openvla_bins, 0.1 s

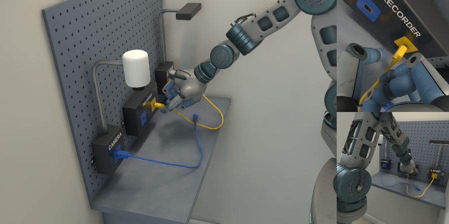R -2 -21 1124, -62 54 57, 32 -49 81, 32, tips 0 -25 158, -16 0 127, 0 26 158, 23 0 96. Base. Camera 1464, -7 -86 -50

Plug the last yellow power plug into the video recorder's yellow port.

128 128 128 128 128 128 50 128 128 128 128 128 128 128 128 128 128 128 128 128 128 128
